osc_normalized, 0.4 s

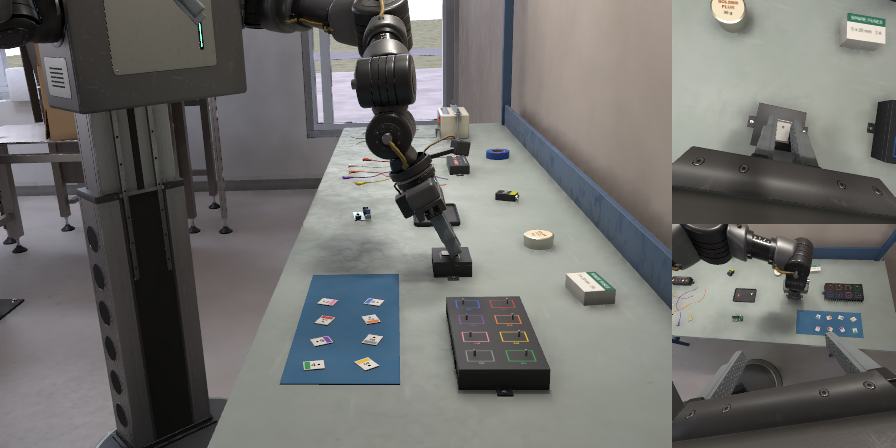R 395 -75 421, 38 51 -77, 86 -50 10, 110. L 676 189 44, 32 32 -89, 70 -71 0, 19. Camera 1362 -614 415, -74 61 -30, 65 76 -5

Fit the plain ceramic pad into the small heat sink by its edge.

[0.000, 0.000, 0.000, 0.000, 0.000, 0.000, -1.00, 0.001, 0.002, -0.020, 0.000, 0.000, 0.000, 0.72]
